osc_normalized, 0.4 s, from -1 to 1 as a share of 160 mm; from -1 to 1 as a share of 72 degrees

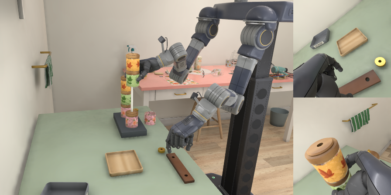R 577 57 1067, 68 44 -59, 54 -84 0, 51, tips 15 13 124, 24 79 126, 6 79 125, -10 43 56, -22 42 51. L 480 376 875, 2 -4 -100, -100 -4 -2, 38, tips 15 -10 124, 15 -83 126, 7 -44 74, -10 -40 66, -21 -39 59. Base. Camera 838 1118 1344, -28 -91 -32, -96 28 3

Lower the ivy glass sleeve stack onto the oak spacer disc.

[0.002, -0.001, -0.029, 0.000, 0.000, 0.000, 0.26, 0.011, -0.001, 0.001, 0.000, 0.000, 0.000, 0.000, 0.000, 0.000, 0.000, 0.000, 0.000, 0.000, 0.000, 0.000, -0.008, 0.081, -0.122, 0.022, 0.018, -0.036, 0.21, 0.000, 0.000, 0.000, 0.000, 0.000, 0.000, 0.000, 0.000, 0.000, 0.000, 0.000, 0.000, 0.000, 0.000, 0.000, 0.000, 0.000, 0.000]
